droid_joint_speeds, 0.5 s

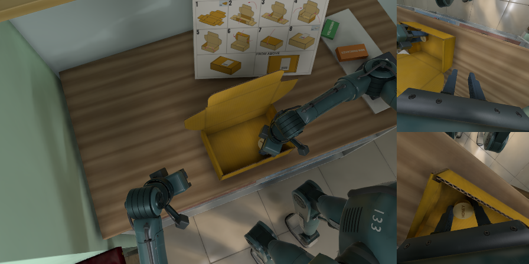R joints 68 20 -85 105 65 -89 56, 399 -7 837, 9 6 -99, -47 88 1, 44. L joints 60 69 -48 102 101 -84 15, 461 295 984, 15 -45 -88, 29 87 -40, 26. Torso joints 370. Base. Camera 310 350 1793, 26 -21 -94, -63 -78 0

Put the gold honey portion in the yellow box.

[0.07, 0.00, 0.07, 0.05, 0.09, -0.09, 0.02, 0.51, 0.00, 0.00, 0.00, 0.00, 0.00, 0.00, 0.00, 0.76, 0.000, 0.000, 0.000, 0.000]
